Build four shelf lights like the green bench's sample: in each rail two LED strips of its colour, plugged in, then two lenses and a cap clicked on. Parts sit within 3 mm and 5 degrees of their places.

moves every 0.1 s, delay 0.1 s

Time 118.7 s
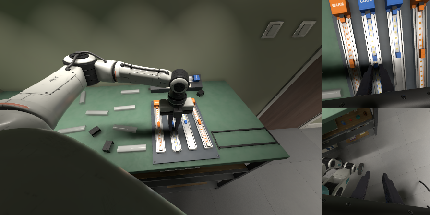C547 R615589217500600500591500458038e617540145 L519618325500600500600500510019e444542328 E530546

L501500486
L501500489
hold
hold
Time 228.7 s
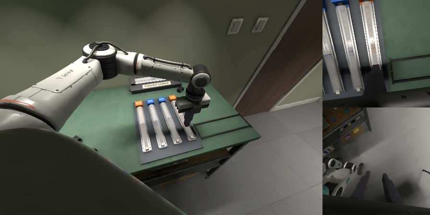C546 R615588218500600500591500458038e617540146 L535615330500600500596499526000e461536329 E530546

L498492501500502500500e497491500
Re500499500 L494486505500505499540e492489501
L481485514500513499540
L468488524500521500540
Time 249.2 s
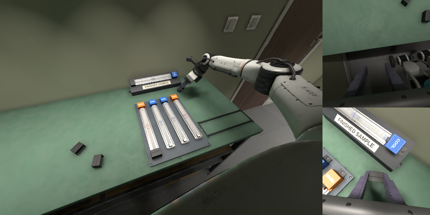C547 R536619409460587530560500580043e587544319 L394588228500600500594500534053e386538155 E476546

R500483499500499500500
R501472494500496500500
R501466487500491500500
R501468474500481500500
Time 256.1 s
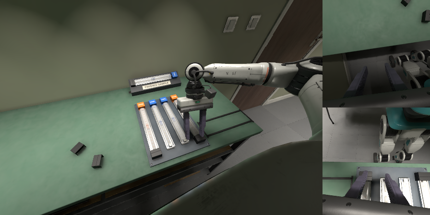C547 R537609308508589456402500483053e603540312 L393588228500600500594500534053e386538155 E476546

R440499487507527500500
R439500488507527500500
R439501489508527500500
R440501489508527499500
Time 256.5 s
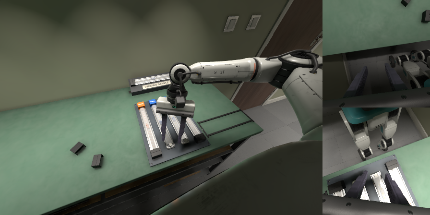C547 R511607303493594466403501522053e592537318 L393587228500600500594500534053e386538155 E476546

R441501488507527498500
R441502489507527497500
R441501489507527496500e438491508
R442501489506527496500e432488501
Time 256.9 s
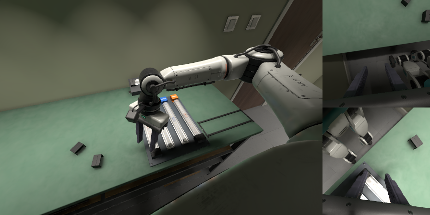C547 R485608297487597482419501559053e571536323 L393588228500600500594500534053e386538155 E476546

R443501489506527495500e432491495
R443502489506527494500e429493487
R444502488505527494500
R446502488504527494500
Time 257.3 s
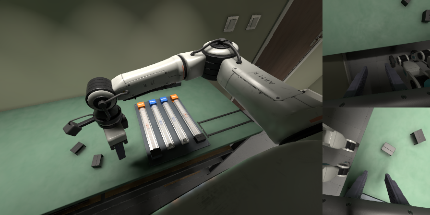C547 R461608292492600495449501586053e540531321 L393587228500600500594500534053e386538155 E476546

R453502489503523495500
R463502491502518496500
R475502495501512497500
R486502497501507499500
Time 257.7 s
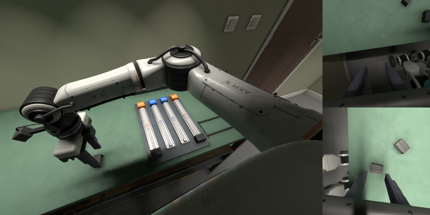C547 R442609287499600500478500598053e516531309 L393587228500600500594500534053e386538155 E476546

R494501499
R498500500500501500500
hold
hold
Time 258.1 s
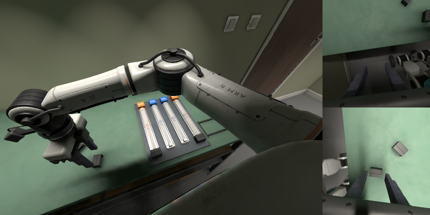C547 R439609286500600500483500599053e511532305 L393587228500600500594500534053e386538155 E476546

R500509500500501501500
R500518500
R500522499
R500521499
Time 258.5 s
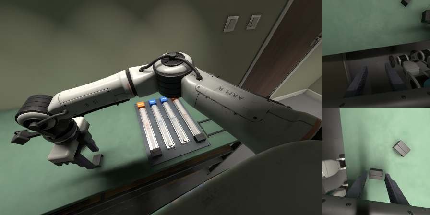C547 R439614286500600500484500599053e511534305 L393587228500600500594500534053e386538155 E476546

R500515500
R500510500
hold
R500501500
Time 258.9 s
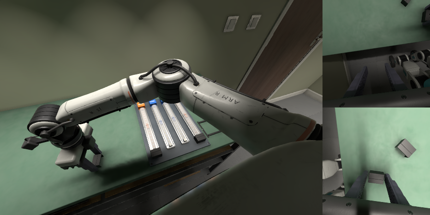C547 R439620286500600500484500599053e511538305 L393587228500600500594500534053e386538155 E476546

R500500500500500500460
R500500500500501500460
R500500500500500500460
hold
R500500500500500500490
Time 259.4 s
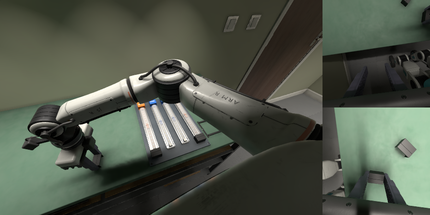C547 R439620286500600500484500599043e511538305 L393587228500600500594500534053e386538155 E476546

R500500500500500500490
R500500500500500500490
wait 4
R500492500
R501483500
R505474501500497500500
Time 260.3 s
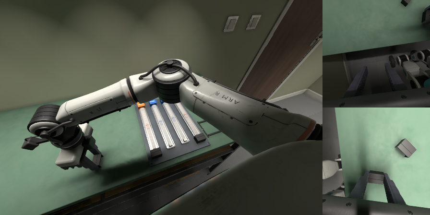C547 R439619286500600500484500599043e511537305 L393587228500600500594500534053e386538155 E476546

R512468501500492500500
R524468502500485500500
R537475503500477499500
R545484504500472499500
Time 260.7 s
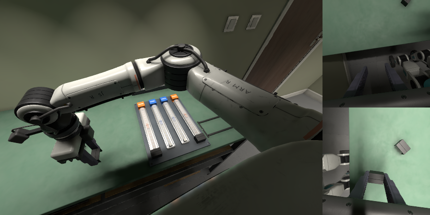C547 R445606287499600501472499596043e517530309 L394587228500600500594500534053e386538155 E476546

R548492505500469499500
R550497505499468498500
R551500505499468498500
R550501505500468499500
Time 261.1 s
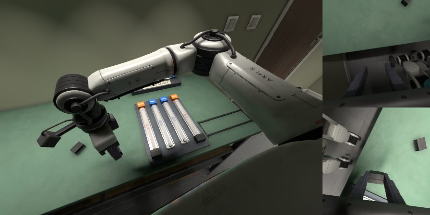C547 R465601289499600500433499574043e535526319 L393587228500600500594500534053e386538155 E476546

R550502504500467499500
R551501505500467499500
R551501505500468498500
R551502505500468498500e550500500
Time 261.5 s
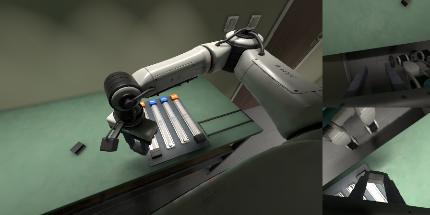C547 R487602291498600501406498533043e556527323 L393587228500600500594500534053e386538155 E476546

R550505505500468499500e552502496
R548510504500469499500e552505493
R544516503500472499500
R530521503500480499500
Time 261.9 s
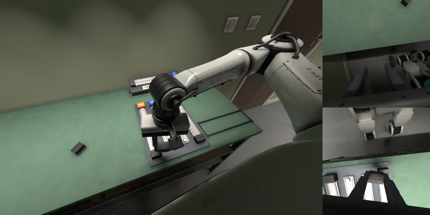C547 R509605294499600500401499486043e579529322 L393588228500600500594500534053e386538155 E476546

R516522502500489499500
R506517501
R501511500
hold
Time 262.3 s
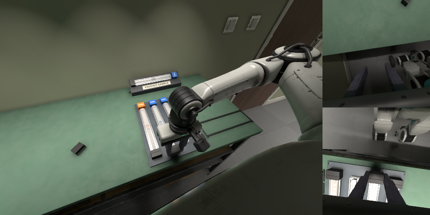C547 R518613294500600500406500466043e588534319 L394589228500600500594500534053e386538155 E476546

R500501500
hold
hold
R500505501
R499509501
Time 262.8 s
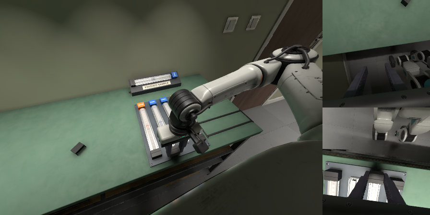C547 R518615294500600500406500466043e588535319 L393589228500600500594500534053e386538155 E476546

R499510501
R499508502
R499506502
R499503503
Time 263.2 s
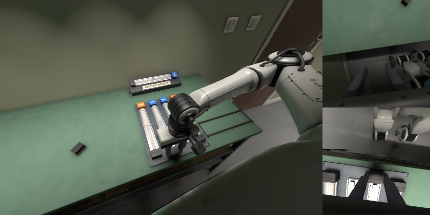C547 R517619295500600500406500466043e587537320 L393589228500600500594500534053e386538155 E476546

R498501506
R497501509
R496501511
R496501512501500500500
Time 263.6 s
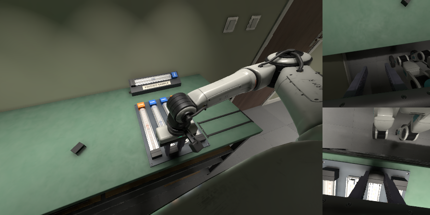C547 R517619297500600500406500466043e587537320 L393589228500600500594500534053e386538155 E476546

R496501512502500501500
R495501515504500501500
R495501517505500501500
R495501518505500502500
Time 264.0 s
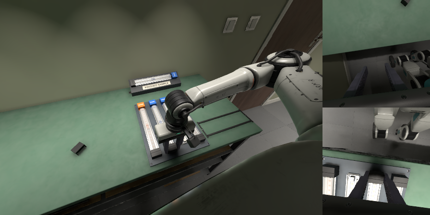C546 R515619300500600499406500466043e586537321 L393589228500600500594500534053e386538155 E476546

hold
R495501517
R497501511504500501500
R499501505502500500500
R501501500501500500500
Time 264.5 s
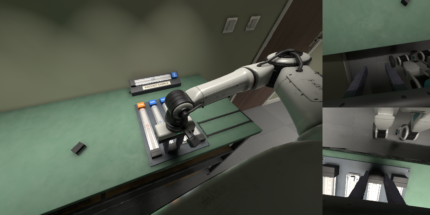C546 R516619300500600500406500466043e587538320 L393589228500600500594500534053e386538155 E476546

R502501496500500500500e499498500
R502501496
hold
hold
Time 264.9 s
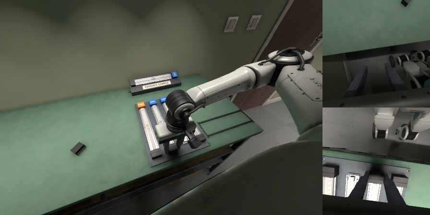C547 R516619299500600500406500466043e587536320 L394588228500600500594500534053e386538155 E476546

hold
R501501498500500499510
R500501500
R500501501500500500500
hold
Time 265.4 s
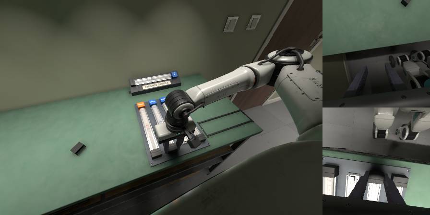C547 R516619299500600500406500466051e586536320 L393588228500600500594500534053e386538155 E476546

hold
hold
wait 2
R500492500
R496484500500503500500
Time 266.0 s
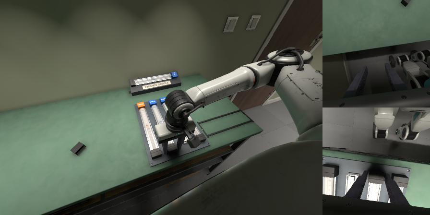C547 R516619299500600500406500466053e587536320 L393588228500600500594500534053e386538155 E476546

R482479499497512499500
R466478498495523499500
R455484498493530499500
R449492498492534500500e458497507
